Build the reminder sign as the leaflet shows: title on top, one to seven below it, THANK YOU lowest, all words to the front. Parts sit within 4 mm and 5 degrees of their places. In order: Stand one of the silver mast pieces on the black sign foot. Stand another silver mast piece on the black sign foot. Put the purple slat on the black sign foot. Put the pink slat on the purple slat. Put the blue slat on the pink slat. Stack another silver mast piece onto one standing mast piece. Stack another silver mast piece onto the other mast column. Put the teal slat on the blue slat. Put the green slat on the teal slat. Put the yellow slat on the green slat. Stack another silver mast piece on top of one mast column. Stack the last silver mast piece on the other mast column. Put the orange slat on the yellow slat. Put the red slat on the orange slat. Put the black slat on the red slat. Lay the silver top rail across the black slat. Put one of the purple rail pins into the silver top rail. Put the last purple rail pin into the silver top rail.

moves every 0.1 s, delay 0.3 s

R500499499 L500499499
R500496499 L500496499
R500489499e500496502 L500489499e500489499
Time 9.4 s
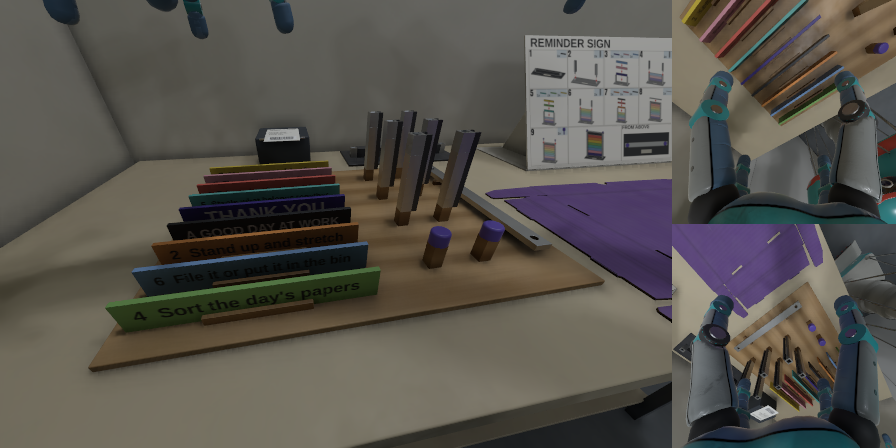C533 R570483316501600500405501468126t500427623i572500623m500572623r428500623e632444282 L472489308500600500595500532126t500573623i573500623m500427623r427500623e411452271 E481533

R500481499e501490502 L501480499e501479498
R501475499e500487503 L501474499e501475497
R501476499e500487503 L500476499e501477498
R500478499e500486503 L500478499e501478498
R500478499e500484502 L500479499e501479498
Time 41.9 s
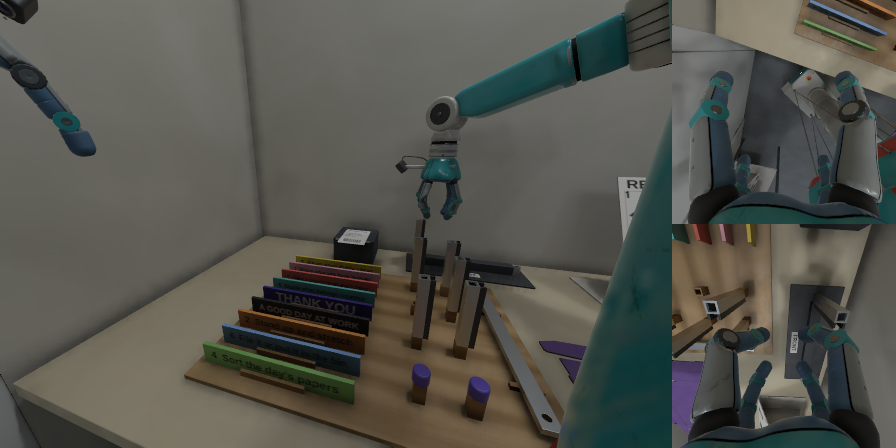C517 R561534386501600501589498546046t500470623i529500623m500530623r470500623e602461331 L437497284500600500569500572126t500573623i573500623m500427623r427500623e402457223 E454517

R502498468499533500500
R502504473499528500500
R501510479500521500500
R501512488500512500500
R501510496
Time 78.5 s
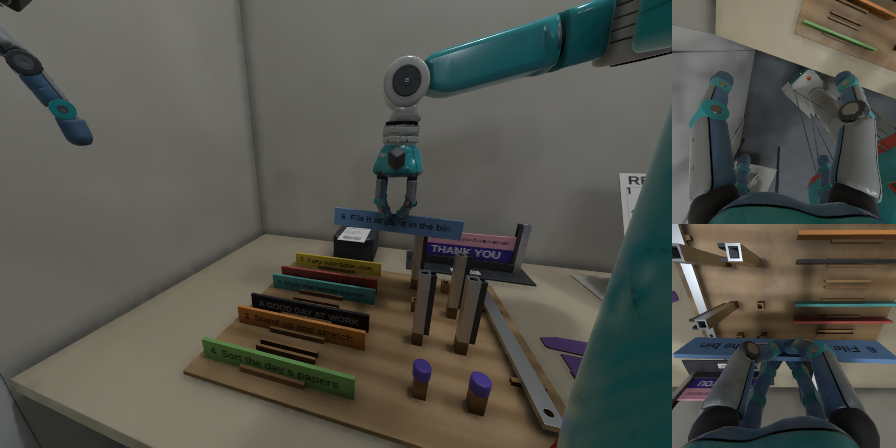C517 R530528357499600501451498587006t500491623i509500623m500511622r489500623e597459334 L438495284500600500569500572126t500573623i573500623m500427623r427500623e402456223 E454517

R554497537501500500500i482499489m499482489r520499488
R554497538i482499489m499482489r520499488
R554497538501500501500i482499489m499482489r520499488
R554497537i482499489m498482489r520499488
R551499534i482499489m498482489r520499488
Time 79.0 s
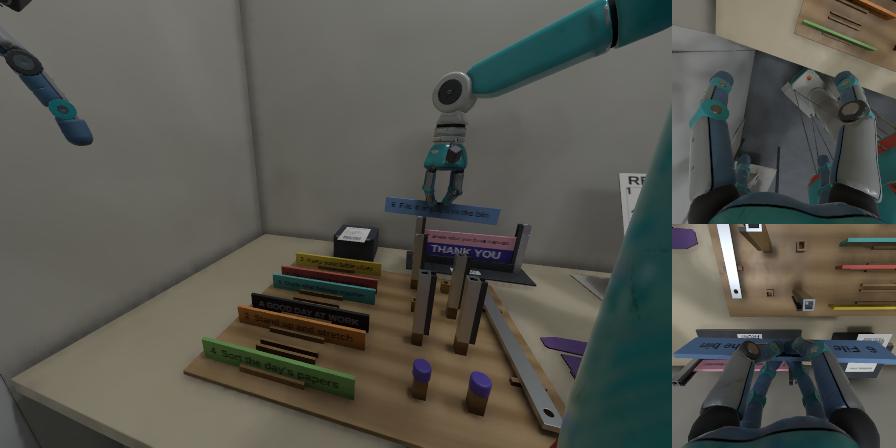C517 R560527378498600502452498587006t500491623i509500623m500511622r489500623e606452324 L438495284500600500569500572126t500573623i573500623m500427623r427500623e402456223 E454517

R537507525i482499489m498482489r520499488
R522514515i482499489m498482489r520499488
R510514506i482499489m498482489r520499488
R504510501i482499489m498482489r520499488
R501505499i482499489m498482489r520499488
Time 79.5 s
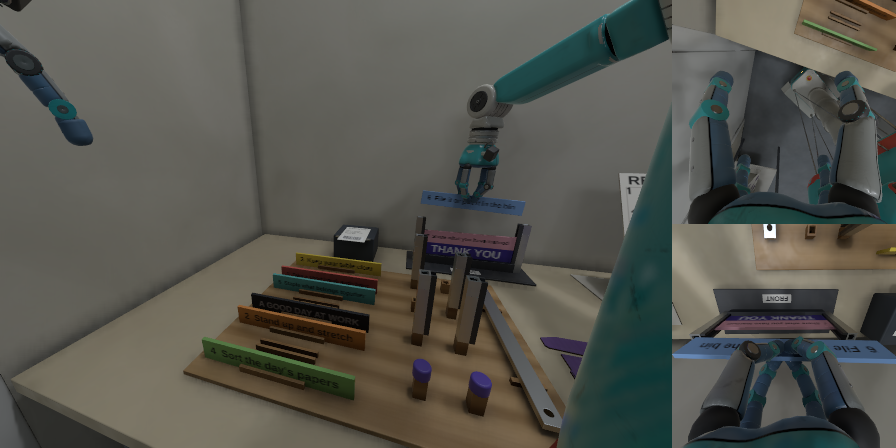C517 R586527396497600502452497588006t500491623i509500623m500511622r489500623e604456327 L438495284500600500569500572126t500573623i573500623m500427623r427500623e402456223 E454517

R500501499i482499489m498482489r520499488
Ri482499489m498482489r520499488
R500498500500500501500i482499489m498482489r520499488
Ri482499489m498482489r520499488
Rt499513492i482499489m498482489r520499488
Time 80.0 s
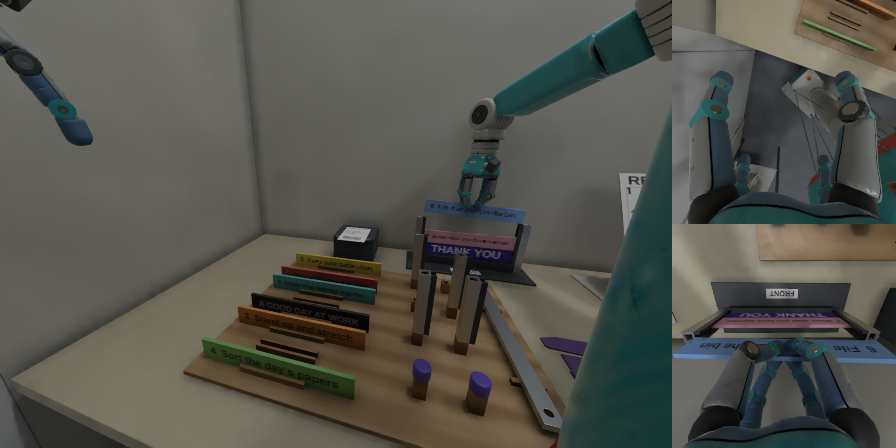C517 R589533398498600502452497587006t500491623i509500623m500511622r489500623e604458329 L437495284500600500569500572126t500573623i573500623m500427623r427500623e402456223 E454517

Rt499513492i482499489m498482489r520499488
R499499500500501498500t499513492i482499489m498482489r520499488
R498499500500501496500t499513492i482499489m498482489r520499488
Rt499513492i482499489m498482489r520499488
Rt499513492i482499489m498482489r520499488
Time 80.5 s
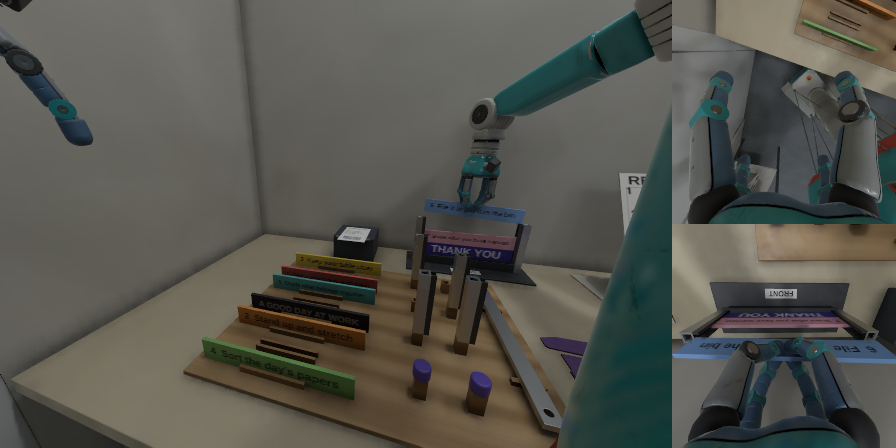C517 R589532398497600502452497587006t500491623i509500623m500511622r489500623e604458329 L438495284500600500569500572126t500573623i573500623m500427623r427500623e402456223 E454517

Rt499513492i482499489m498482489r520499488
Rt499513492i482499489m498482489r520499488
Rt499513492i482499489m498482489r520499488
R501502499t499513492i482499489m497482489r520499488
R502506499500501500500t499513492i482499489m497482489r520499487
R503507498t499513492i482499489m497482489r520499487
R502506499t499513492i482498489m497482489r520498487
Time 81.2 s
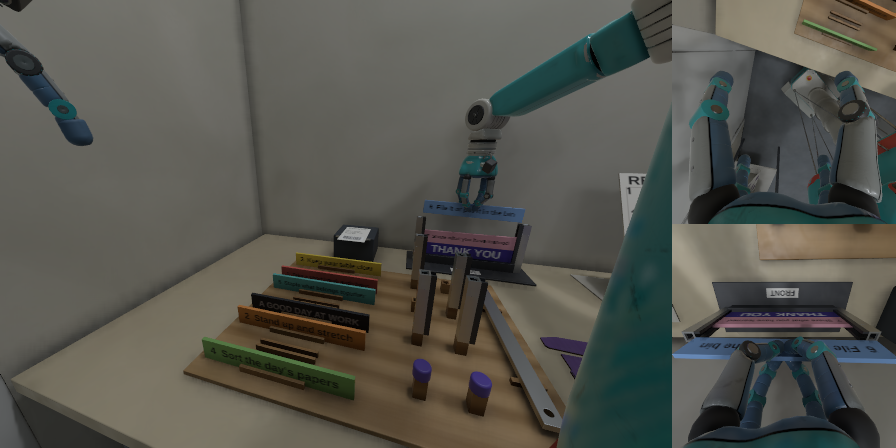C517 R588532398501600502452498588006t500491623i509500623m500511622r489500623e603459329 L438495284500600500569500572126t500573623i573500623m500427623r427500623e402456223 E454517

R501505499499500499500t499513492i482498489m497482489r520498488
R500505499499500498500t499513492i483498489m497482489r520498488
R500502500500500498500t499513492i483498489m497482489r520498488
Rt499513492i483498489m497482489r520498488
Rt499513492i483498489m497482489r520498488
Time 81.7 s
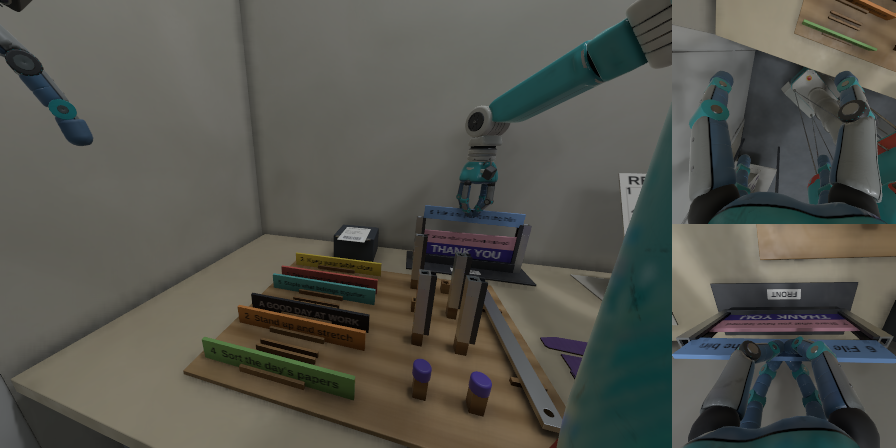C517 R589536398501600501453499588006t500491623i509500623m500511622r489500623e603460330 L438495284500600500569500572126t500573623i573500623m500427623r427500623e402456223 E454517

Rt499514492i483498489m497482489r520498488
R500500500t499514492i483498489m497482489r520498488
R500508500t499513492i483498489m497482489r520498488
R500515499500500499500t499514492i483498489m497482489r520498488
R500515499t499514492i483498489m497482489r520498488
R500511499i483498489m497482489r520498487
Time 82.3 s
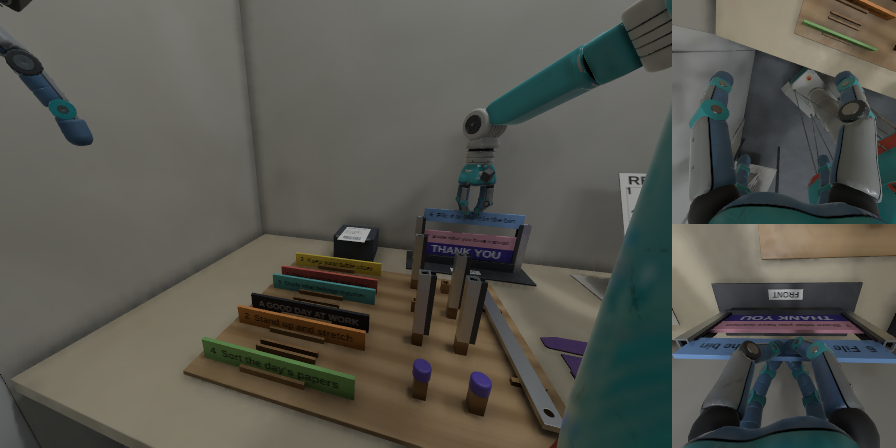C517 R589537398503600501453500588006t500491623i509500623m500511622r489500623e602461330 L438495284500600500569500572126t500573623i573500623m500427623r427500623e402456223 E454517

Ri483498489m497482489r520498487
Rt499514491i483498489m497482489r520498487
Rt499514491i483498489m497482489r520498487
Rt499514492i483498490m497482490r520498488
Rt499510494i487499492m498486492r516499491
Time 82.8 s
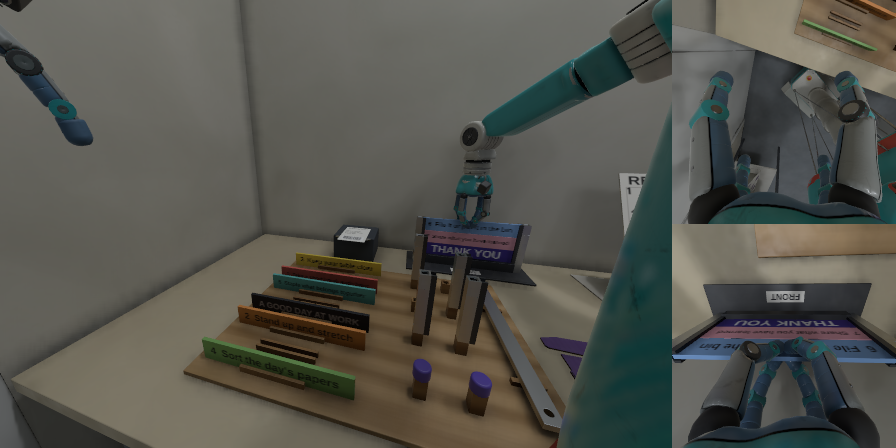C517 R589544398504600501453501588006t500491623i509500623m500511622r489500623e602463332 L438495284500600500569500572126t500573623i573500623m500427623r427500623e402456223 E454517

Rt500504499i495500498m499495498r506499498
Rt500499500i501500500m500501500r499500500
R501499500t500498500i502500500m500502500r498500500
R501497500t500497499i503500499m500503499r497500499
R500489500t500496499i504500499m500504499r496500499
R500479499t500487500i513500500m500513500r488500500
R498471496500501500500t500481500i519500500m500519501r482500500
R494470490500503500500t500485500i515500501m500514501r486500500
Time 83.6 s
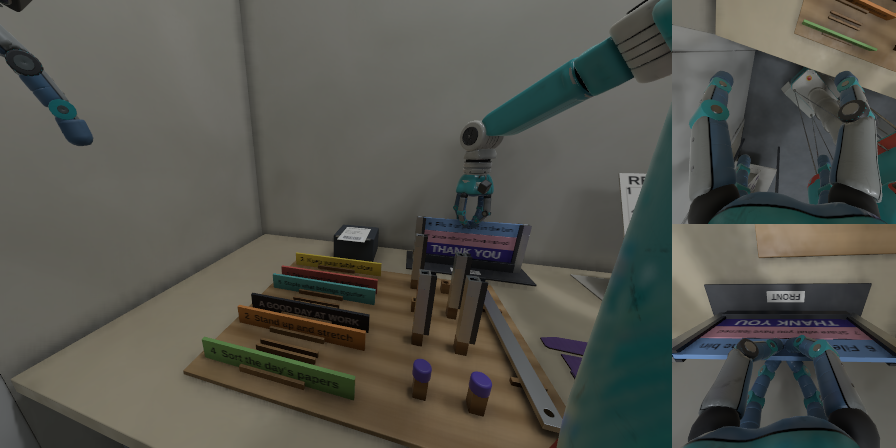C517 R589543398504600501453501588012t500488623i512500623m500514622r486500623e601463332 L438495284500600500569500572126t500573623i573500623m500427623r427500623e402456222 E454517

R481479475500507500500t500492500m500507501r492500500
R469490459500512500500
R463496451500515501500
R462498449500516501500
R461499449500517501500e507490488
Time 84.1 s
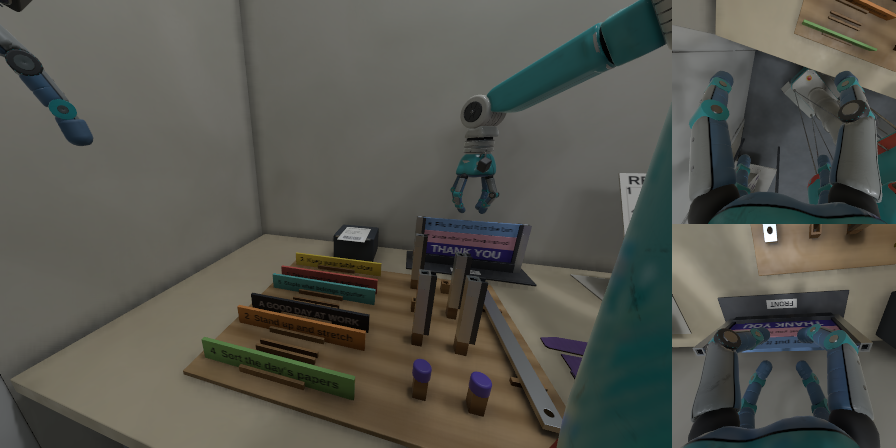C517 R583531390504600501460500592046t500470623i529500623m500530623r471500623e605456327 L438495284500600500569500572126t500573623i573500623m500427623r427500623e402456223 E454517

R461499449500517501500
R461499449500516501500
R462499449499516501500
R460498451499516501500
R459498452500516501500
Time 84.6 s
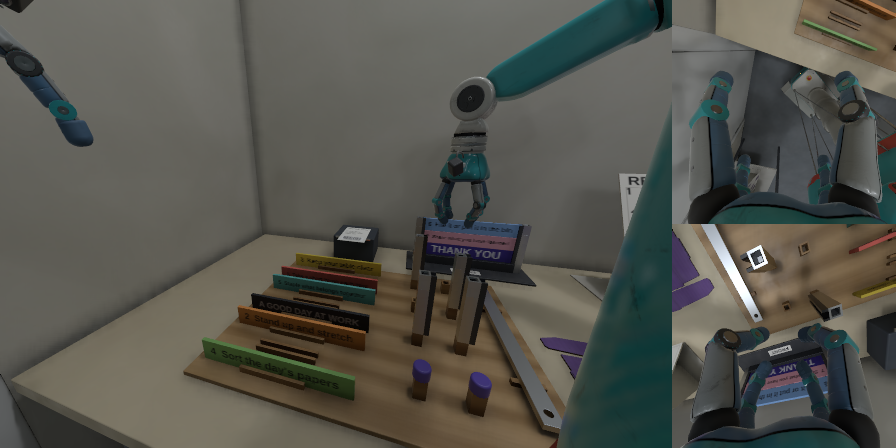C517 R561531363502600501489499599046t500470623i529500623m500530624r471500623e609448319 L438495284500600500569500572126t500573623i573500623m500427623r427500623e402456223 E454517

R461499452500517500500
R465500455500516501500
R476506465500512501500
R487512477500508501500
R495512489
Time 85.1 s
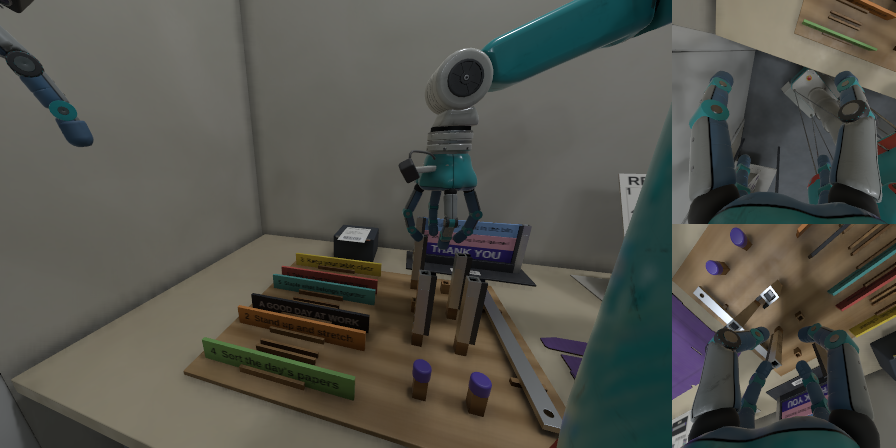C517 R540531337501600500518499598046t500470623i529500623m500529624r471500623e606451323 L438495284500600500569500572126t500573623i573500623m500427623r427500623e402456223 E454517

R499509496499501500500
R501505499
hold
hold
hold
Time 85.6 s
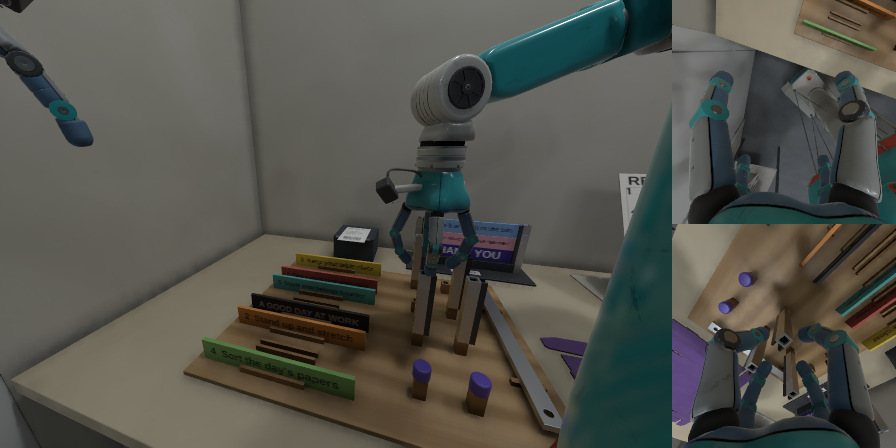C517 R534537329500600500528500596046t500470623i529500623m500529624r471500623e601457330 L438495284500600500569500572126t500573623i573500623m500427623r427500623e402456223 E454517

R501506499t500505500i495500500m500494500r505500500
R501513499
R500515499t500505500i494500500m500494500r505500500
R500513499t500505500i494500500m500494500r505500500
R501510499t500505500i494500500m500494500r505500500
R501506500t500505500i494500500m500494500r505500500
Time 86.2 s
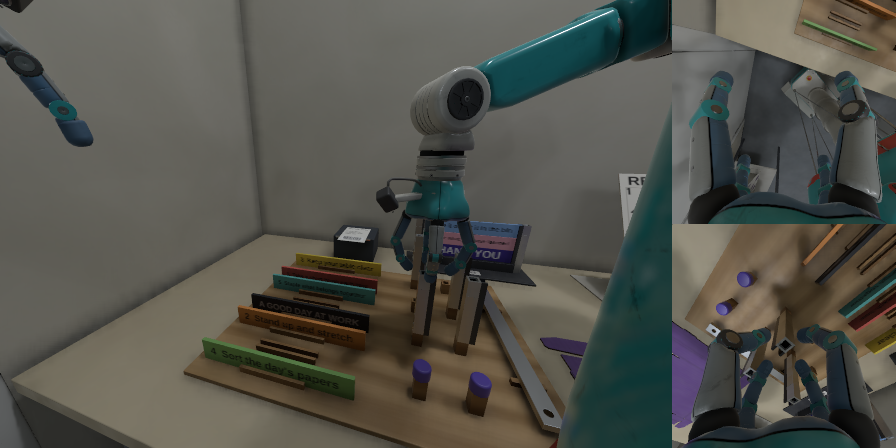C517 R534540329500600500528500596039t500473623i527500623m500526624r473500623e601459331 L437495284500600500569500572126t500573623i573500623m500427623r427500623e402456223 E454517

R500502500t500505500i494500500m500494500r505500500
Rt500505500i494500500m500494500r505500500
Rt500505500i494500500m500493500r505500500
Rt500505500i494500500m500493500r506500500
Rt500505500i499500499m500493499r501500499
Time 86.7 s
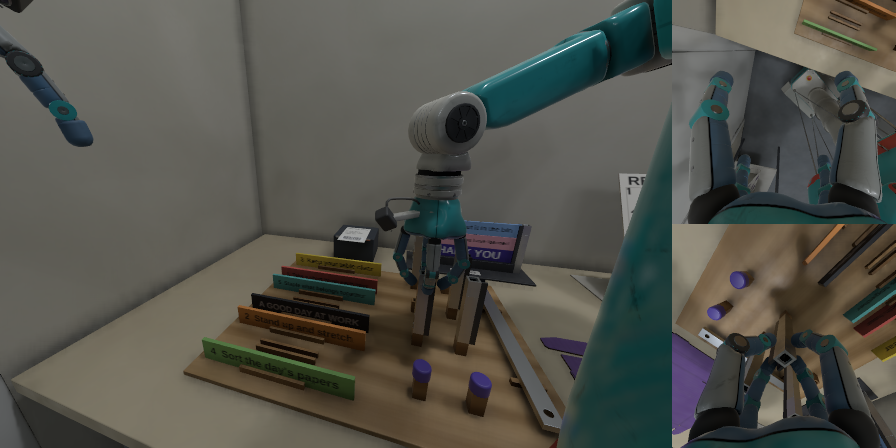C517 R534545329500600500528500596025t500480623i519500624m500518624r480500623e600462332 L437495284500600500569500572126t500573623i573500623m500427623r427500623e402456223 E454517

Rm500493499r500500499
Rt500504498i491500496m500493496r508500496
Rt500509495i483500492m500486492r516500493
Rt500514492i477500488m500480487r523500489
Rt500514492m500479487r522500489
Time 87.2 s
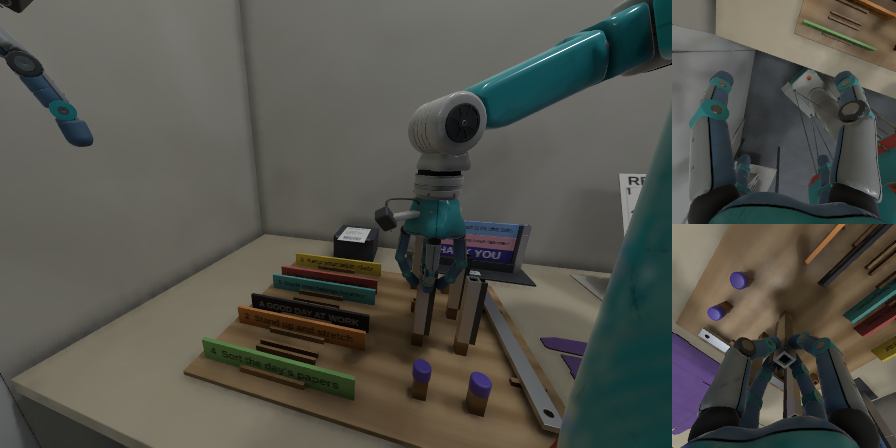C517 R534545328500600500528500596013t500486624i517500624m500512625r482500624e600462333 L437495284500600500569500572126t500573623i573500623m500427623r427500623e402456223 E454517

Ri478500488m500479487
hold
R501497499
R501489499
R500481500
R500476500
R501474500
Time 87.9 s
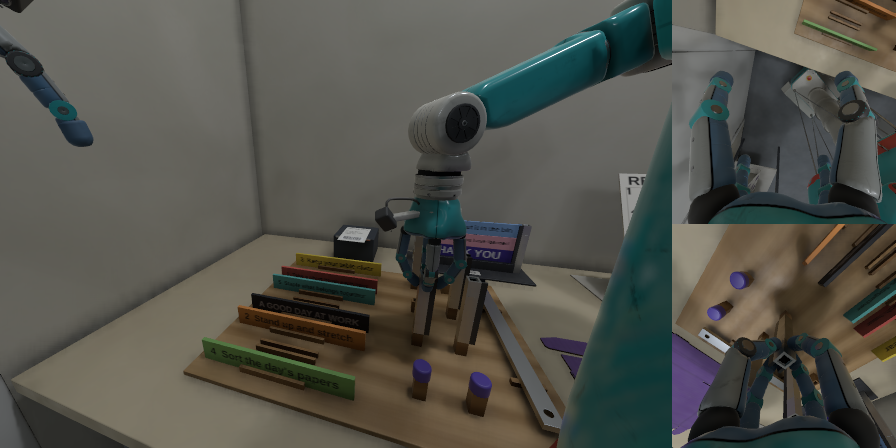C517 R534545328500600500528500596010t500487623i514500624m500511624r484500623e600461332 L438495284500600500569500572126t500573623i573500623m500427623r427500623e402456223 E454517

R502470505
R504466513
R508465528
R513465542500501500500
R516464550
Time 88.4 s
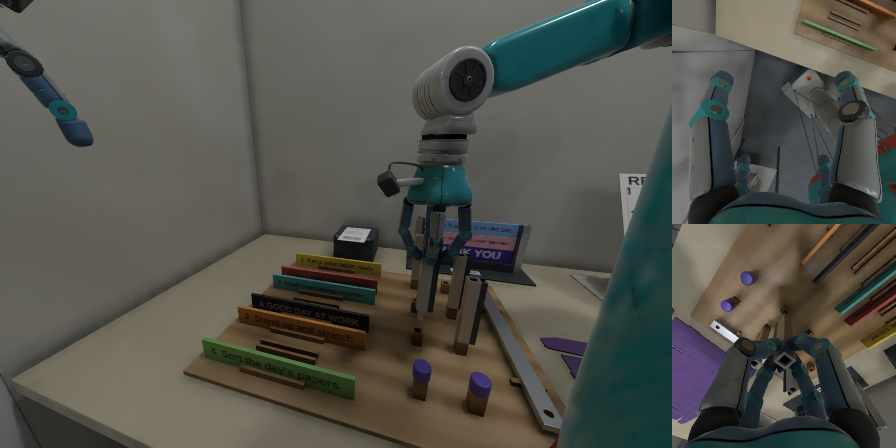C517 R534533329500600500528500596010t500487623i514500624m500511624r484500623e603455328 L438495284500600500569500572126t500573623i573500623m500427623r427500623e402456223 E454517

R517465552500501500500
R518469552500501500500
R519475554500501500500
R519484557500502500500
R519491560
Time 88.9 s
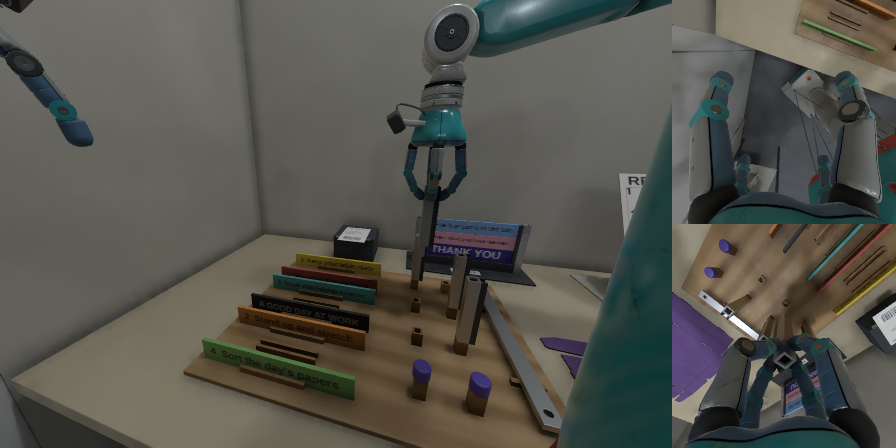C517 R541514351500600500529500596010t500487623i514500624m500511624r484500623e606449322 L438495284500600500569500572126t500573623i573500623m500427623r427500623e402456223 E454517

R519495561501501500500
R519495561501501500500e477516523
R519494559t500513492i479500488m500479486r520500489
R517495555501501499500
R513505539
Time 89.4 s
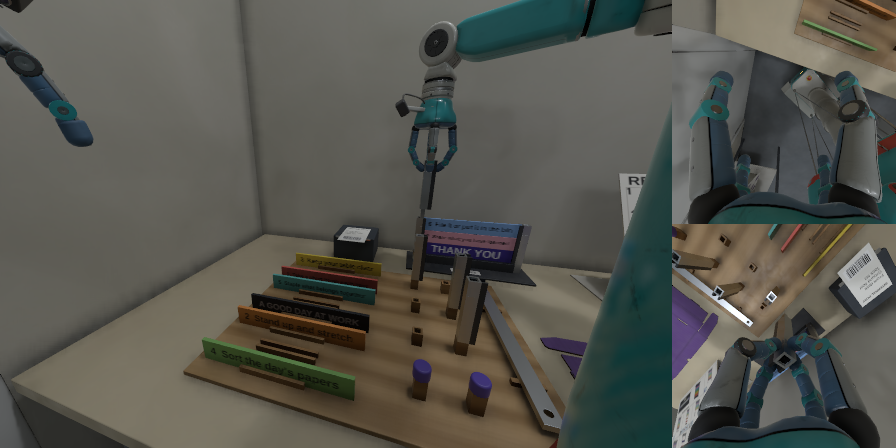C517 R552506383499600499531501595010t500487623i514500624m500511624r484500623e601455330 L437495284500600500569500572126t500573623i573500623m500427623r427500623e402456222 E454517

R507514523501501500500
R504514510502501500500
R502510503
R501505500
hold
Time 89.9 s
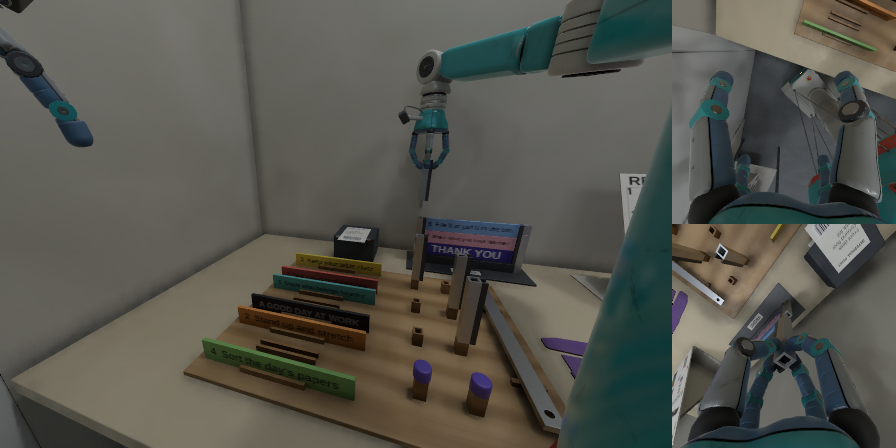C517 R560508407500600499533501594010t500487623i514500624m500511624r484500623e587463340 L437495284500600500569500572126t500573623i573500623m500427623r427500623e402456222 E454517

hold
hold
R502502499
R502506499
R501508499
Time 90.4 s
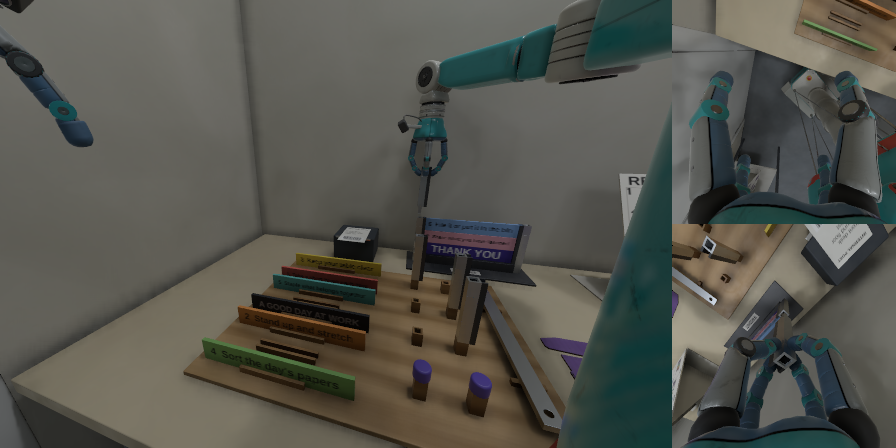C517 R560511408500600500533500594010t500487623i514500624m500511624r484500623e587464341 L437495284500600500569500572126t500573623i573500623m500427623r427500623e402456223 E454517

R500508499500501499500
R499509498500501498500
R499510498501501498500
R499510499
R500508499
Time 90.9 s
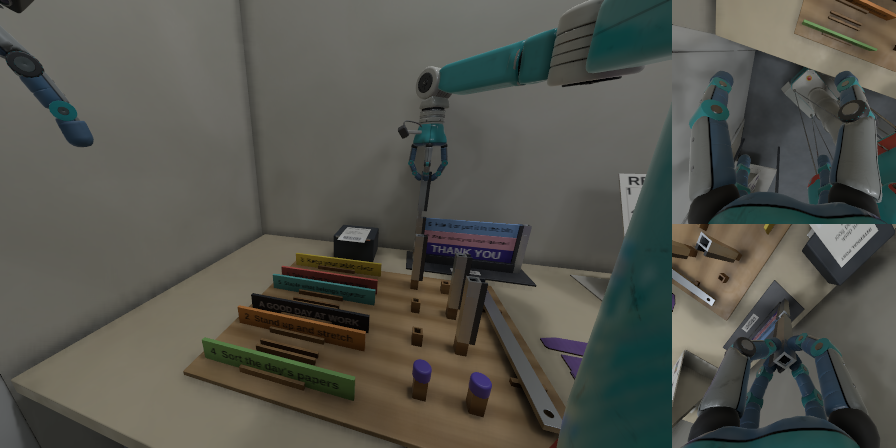C517 R560515408500600500534500594010t500487623i514500624m500511624r484500623e587465340 L438495284500600500569500572126t500573623i573500623m500427623r427500623e402456223 E454517

R500504499
hold
hold
R501501500t500510495i484500492m501483490r515500493
Rt500503498i494500498m500494497r505500498
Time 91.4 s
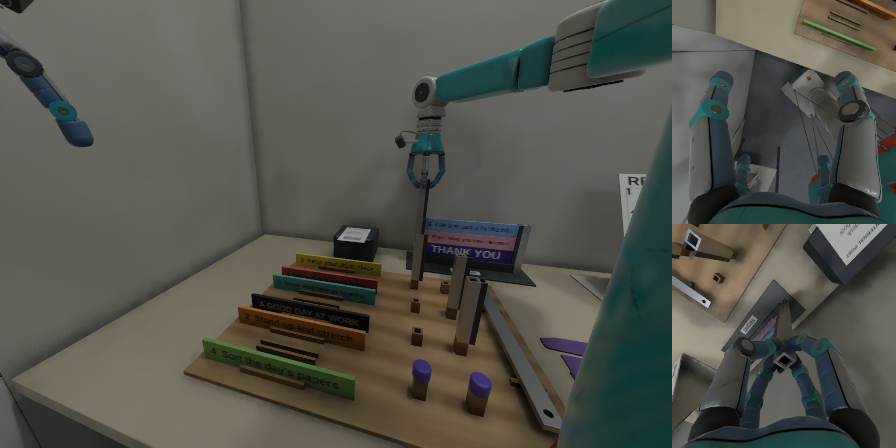C517 R560519407502600501535498594010t500487623i514500623m500511623r484500623e588466341 L438495284500600500569500572126t500573623i573500623m500427623r427500623e402456223 E454517

R501500500t500499500i501500500m500501500r499500500
R501498500t500498500i502500500m500502500r498500500
R501490500t500497500i503500500m500503500r497500500
R500481499t500496500i504500500m500504500r497500500
R500473499t500488500i511500499m500515499r488500499
R500471497500503500500t500488500i512500499m500516499r488500499
R496478486500513500500t500490500r492500499
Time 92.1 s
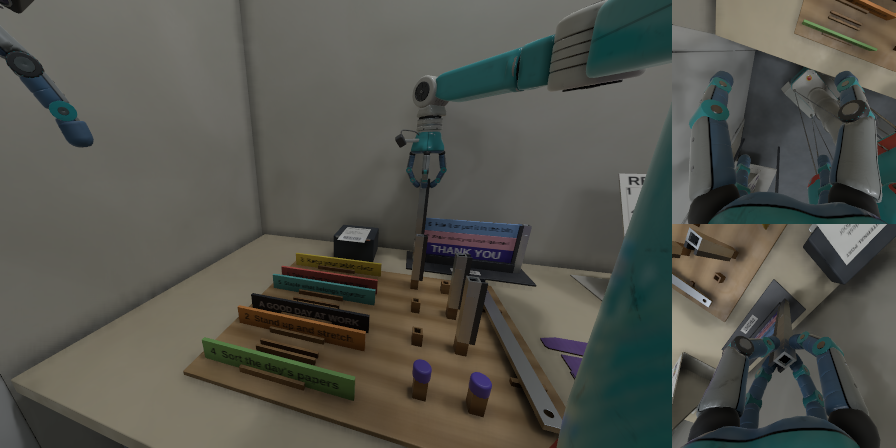C517 R560518407502600501535499594016t500484623i517500624m500513624r481500624e587466340 L438495284500600500569500572126t500573623i573500623m500427623r427500623e402456222 E454517

R491487473500524500500m500507500r496500500
R489494466500530500500
R489500465500531500500
R490510468500532500500
R491519472500532500500
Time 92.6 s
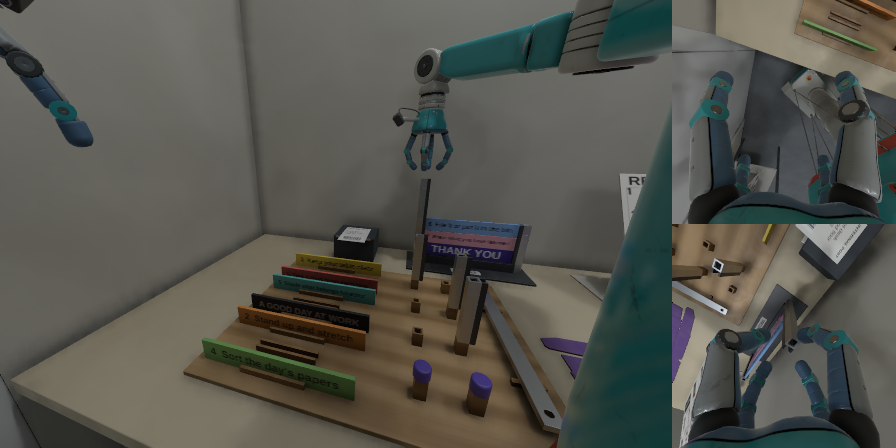C517 R557507402502600501552498586044t500471623i529500623m500529623r471500623e591461338 L437495284500600500569500572126t500573623i573500623m500427623r427500623e402456222 E454517

R492524474500532500500
R492525474500532501500
R492525474500533501500
R492525475500533500500
R492525475500532500500
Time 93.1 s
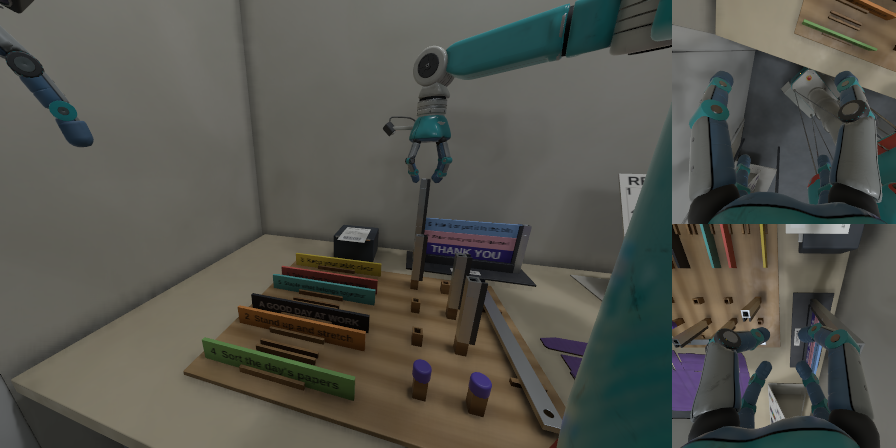C517 R552514385502600500590498543045t500471623i530500623m500529623r470500623e599457332 L438495284500600500569500572126t500573623i573500623m500427623r427500623e402456223 E454517

R492525476501530500500
R494525482500523500500
R497523489500514500500
R499517495500507501500
R500511498
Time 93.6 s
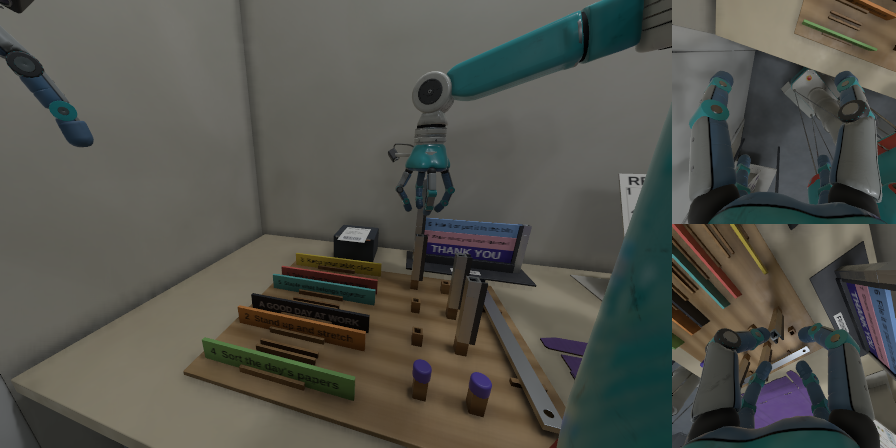C517 R547529372501600500599500485045t500471623i530500623m500529623r470500623e602456329 L438495284500600500569500572126t500573623i573500623m500427623r427500623e402456223 E454517

R501504499500500500500
hold
hold
hold
R502505500500499500500t500505500i495500500m500495500r504500500
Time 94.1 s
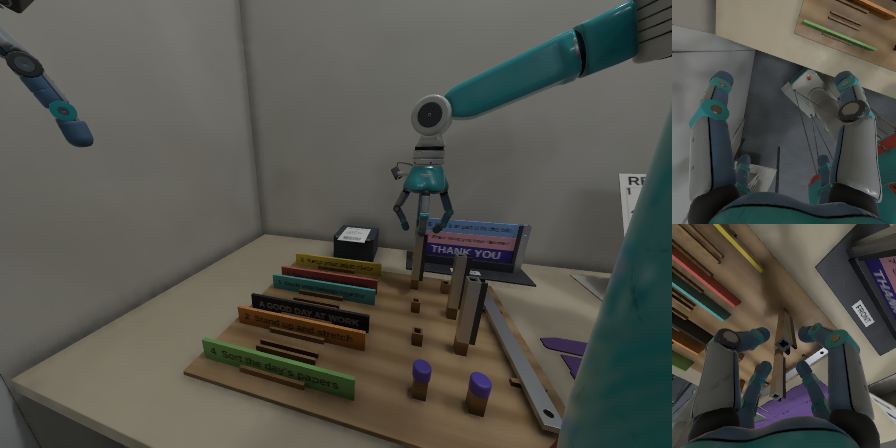C517 R546537369500600500596500472045t500471623i530500623m500529623r470500623e601459331 L438495284500600500569500572126t500573623i573500623m500427623r427500623e402456223 E454517

R503512500
R503515500t500505500m500495500r504500500
R502513499t500505500i495500500m500495500r504500500
R500509499t500505500i495500500m500495500r504500500
R500506499t500505500i495500500m500495500r504500500
Rt500505500i495500500m500495500r505500500
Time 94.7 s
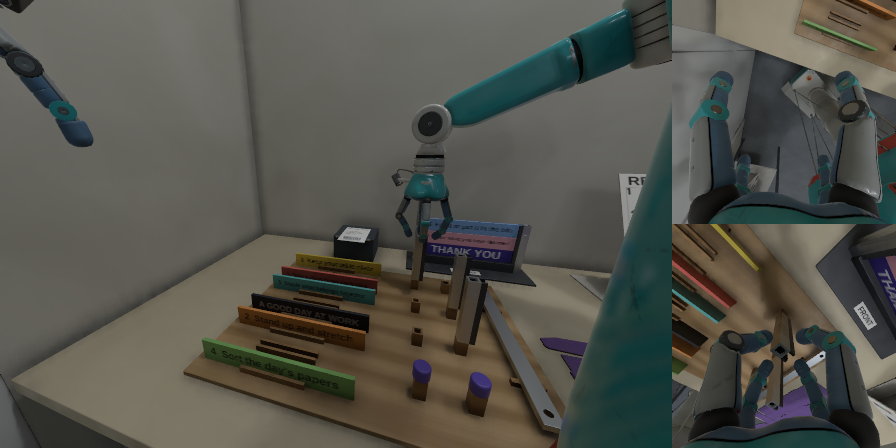C517 R547542370500600500596500473037t500475623i526500623m500525623r474500623e601460331 L437495284500600500569500572126t500573623i573500623m500427623r427500623e402456223 E454517

Rt500505500i495500500m500495500r504500500
Rt500505500i495500500m500495500r505500500
Rt500505500i495500500m500495500r505500500
Rt500499500i495500500m500499500r505500500
Ri495500500m500500499r505500500
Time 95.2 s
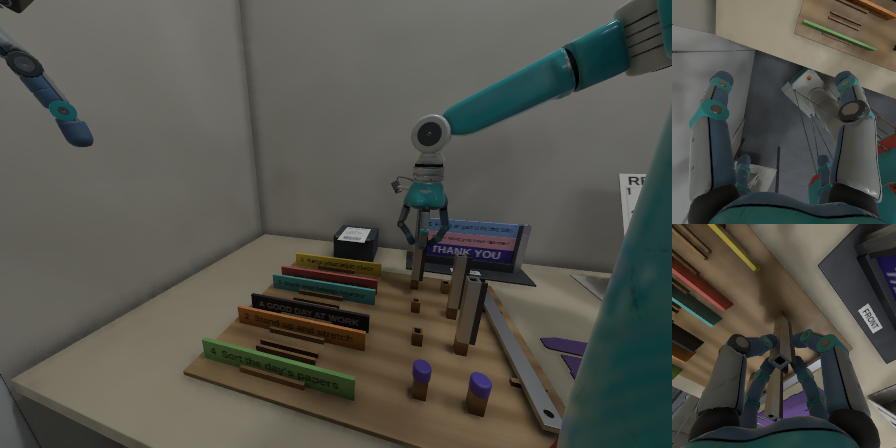C517 R547545369500600500596500473023t500482623i519500623m500519623r479500623e601462332 L437495284500600500569500572126t500573623i573500623m500427623r427500623e402456223 E454517

R501499500t500499499i495500500r505500500
Ri495500500r505500500
Rt500502499i498500499m500498499r501500499
Rt500507497i491500495m500491496r508500495
Rt500511495i484500490m500483492r515500491
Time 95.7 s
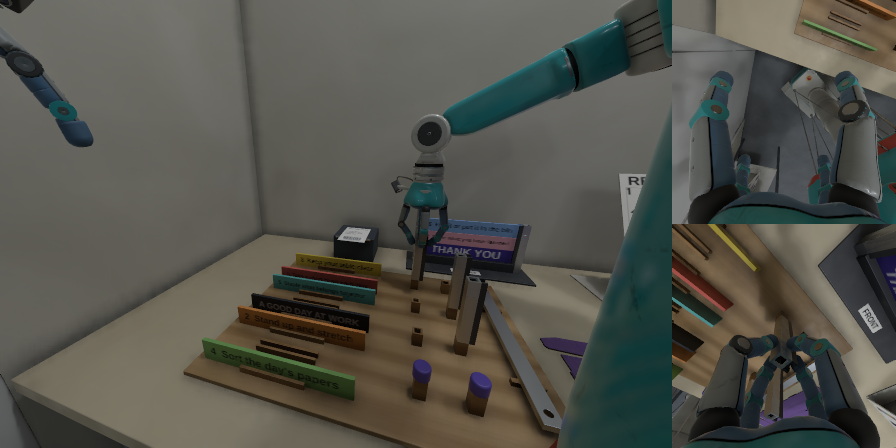C517 R547545370500600500596500473022t500482624i513500624m500518623r485500623e601462332 L437495284500600500569500572126t500573623i573500623m500427623r427500623e402456223 E454517

Rt500514493i480500487m500480489r520500488
R500497499i481500488m500481490r519500489
R500489499
R500480500r518500490
R501475500500499500500
R503472500500497500500
R509470502500489500500
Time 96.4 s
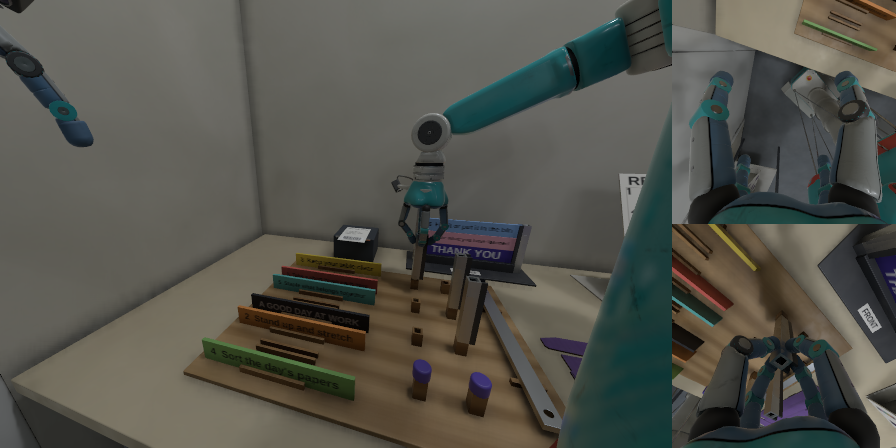C517 R547543369500600500596500473017t500485622i511500623m500515622r487500622e601461331 L438495284500600500569500572126t500573623i573500623m500427623r427500623e402456223 E454517

R517471504500480501500
R523477506500473501500
R526484506500469500500
R527488507499467500500
R528489507499466501500
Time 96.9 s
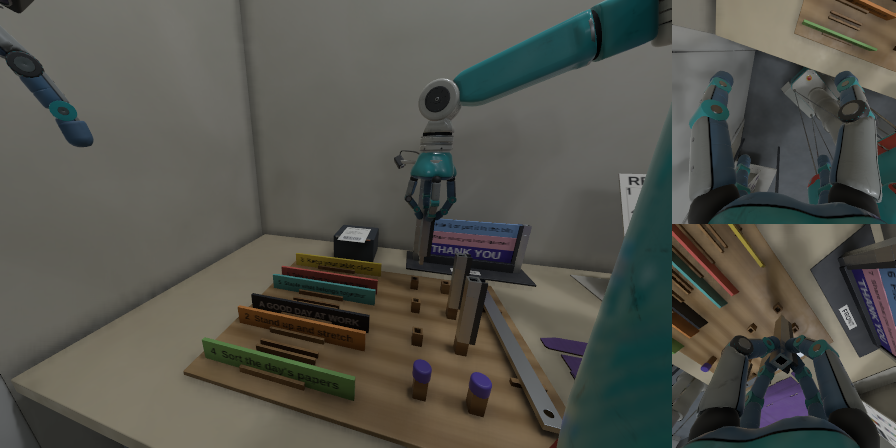C517 R550529371500600500599500489017t500485622i511500623m500515622r487500622e604454327 L437495284500600500569500572126t500573623i573500623m500427623r427500623e402456223 E454517

R528489507500466501500e508495489
R527489507500466501500e507496490
R527489508500466501500e505496492
R528490508500466500500
R527489507500466500500
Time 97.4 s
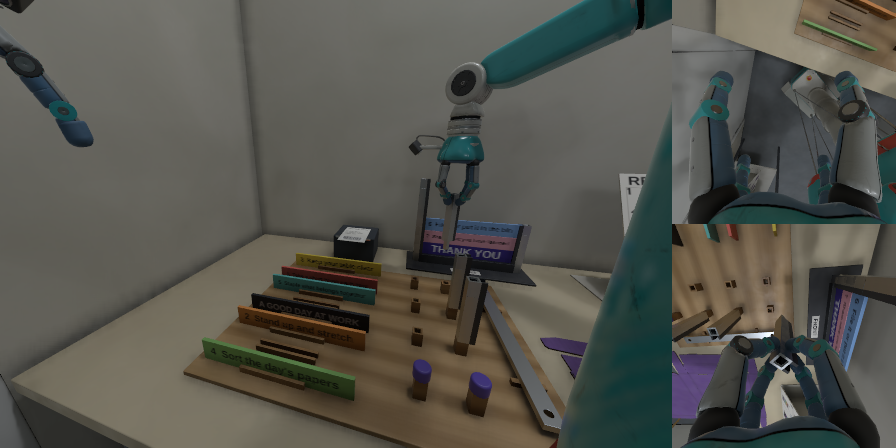C517 R565523374500600500588500547017t500485622i511500623m500515622r487500622e608449320 L438495284500600500569500572126t500573623i573500623m500427623r427500623e402456223 E454517

R527489507500466500500
R528489507500466501500
R527489507500466501500
R527489507500466500500
R527489507500466500500
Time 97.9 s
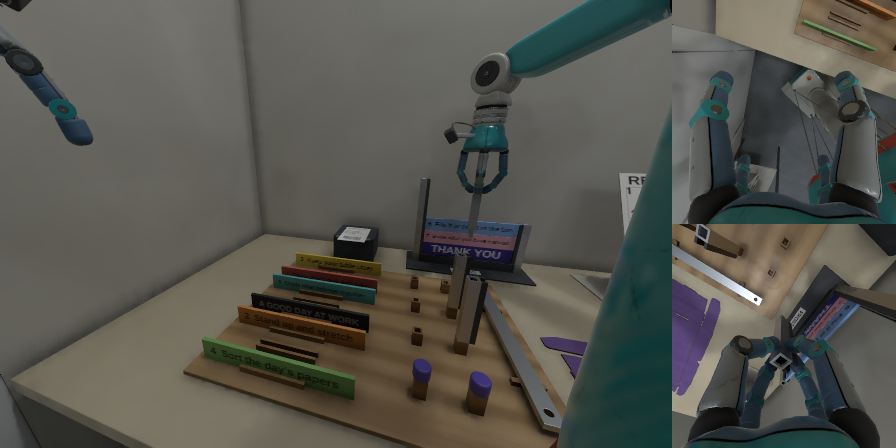C517 R580517379500600500543500590017t500485622i511500623m500515622r487500622e611446316 L438495284500600500569500572126t500573623i573500623m500427623r427500623e402456223 E454517

R527490508500466501500t500513493i482499489r517499490
R527490508500466501500
R527489508501466501500
R527489507501466500500
R527489507500466500500
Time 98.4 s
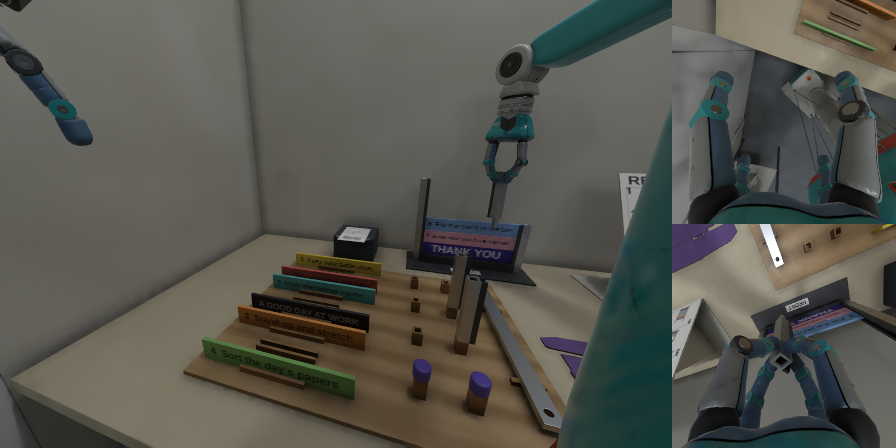C517 R594512383500600500482500598017t500485622i511500623m500515622r487500622e612445314 L437495284500600500569500572126t500573623i573500623m500427623r427500623e402456223 E454517

R527490508500465500500
R528490508500465500500
R527492507500467501500
R521501505500474501500
R515510503501481500500i482499490r517499491
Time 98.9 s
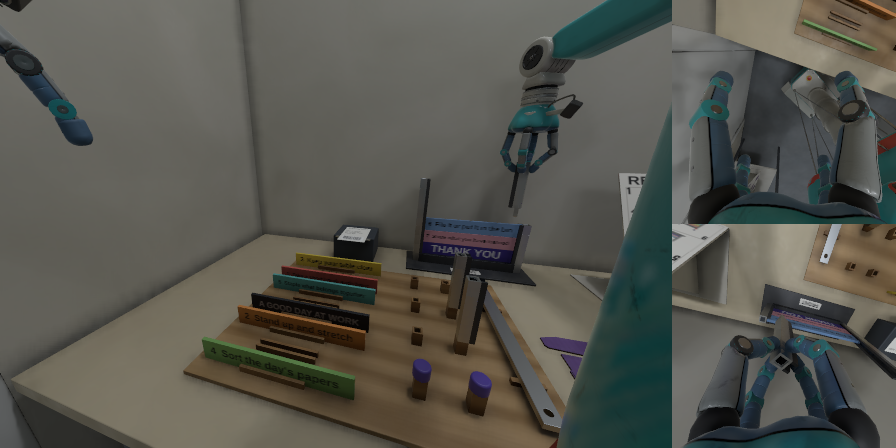C517 R609507387500600500427500568017t500485622i511500623m500515622r487500622e611447315 L437495284500600500569500572126t500573623i573500623m500427623r427500623e402456223 E454517

R508512502501490500500
R503509500
R501505499
Ri482499489r517499491
hold
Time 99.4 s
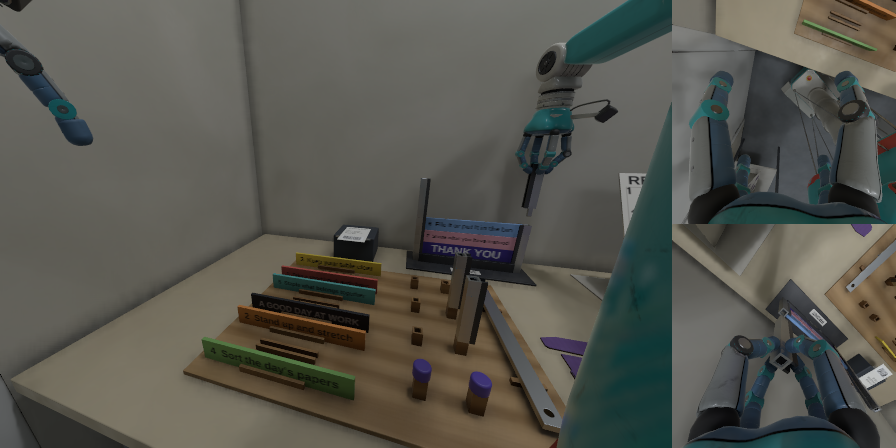C517 R619509390500600500405500533017t500485622i511500623m500515622r487500622e610449318 L438495284500600500569500572126t500573623i573500623m500427623r427500623e402456223 E454517

hold
R499501498t500514492i482499489r517499490
R497503496i482499489r517499490
R498504496i482499489r517499490
R500503498i482499489r517499491
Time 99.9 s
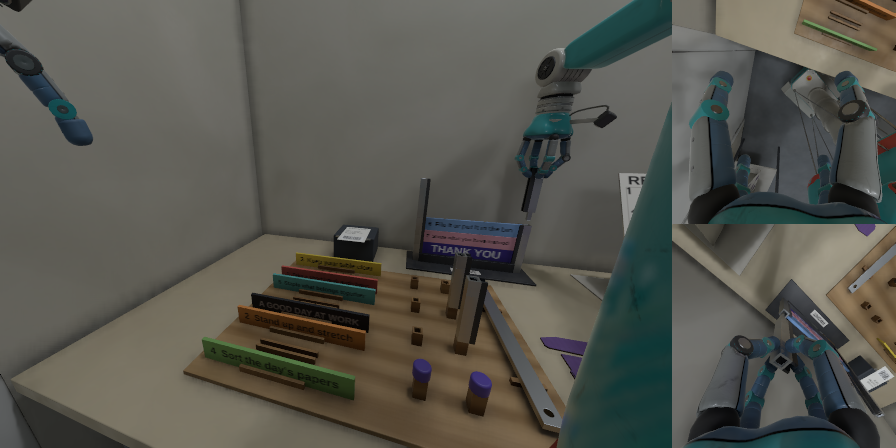C517 R619511390500600500405500533017t500485622i511500623m500515622r487500623e610449318 L437495284500600500569500572126t500573623i573500623m500427623r427500623e402456223 E454517

Ri482499489r516499491
R500500500i482499489r516499491
Ri482499489r517499491
Ri482499490r517499491
R501499499i482499490r516499491
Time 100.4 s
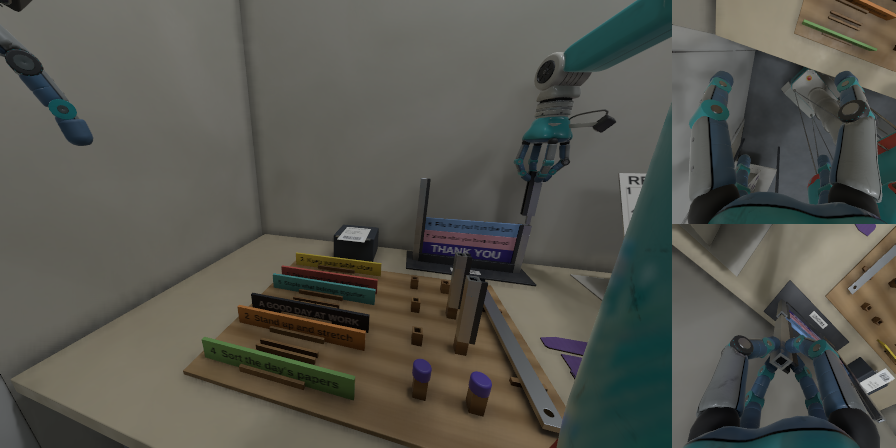C517 R618513389500600500405500533017t500485622i511500623m500515622r487500623e611449318 L438495284500600500569500572126t500573623i573500623m500427623r427500623e402456223 E454517

R501502499500499500500i482499490r517499491
R501506499i482499489r517499491
R501509500500500501500i482499489r516498491
R501510500500500502500i482498489r516498491
R501510499i482498489r516498491
R501508499i482498489r516498491
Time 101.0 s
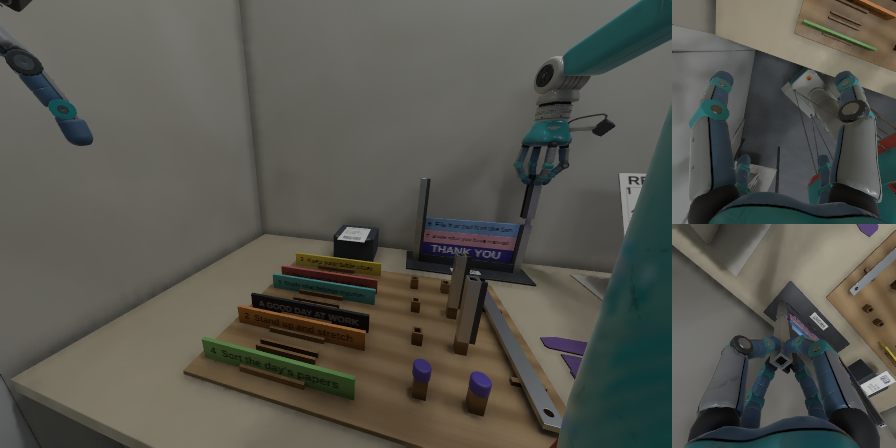C517 R618515389500600500405500532017t500485622i511500623m500515622r487500623e611449318 L438495284500600500569500572126t500573623i573500623m500427623r427500623e402456223 E454517

Ri482498489r516498491
Ri483498490r516498491
R500501500i483498490r516498491
Ri482498489r516498491
Rt500510495i486499493m500486493r512499494
